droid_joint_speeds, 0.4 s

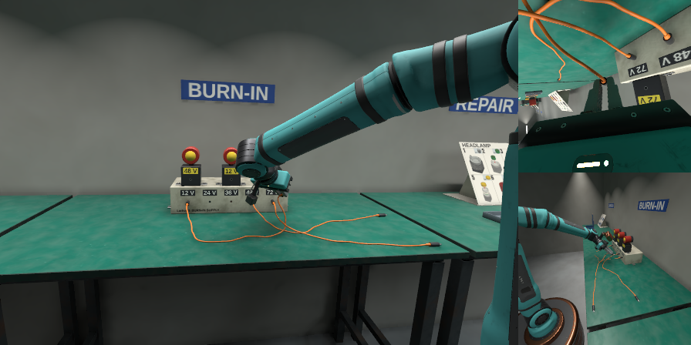R joints -47 -1 116 -61 67 106, 591 311 908, 69 -43 -57, 53 85 -1, 11. Camera -256 401 1132, 98 -2 -19, -1 -100 3

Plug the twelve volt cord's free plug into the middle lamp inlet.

[-0.10, 0.07, -0.16, -0.06, -0.64, -0.53, 1.00]
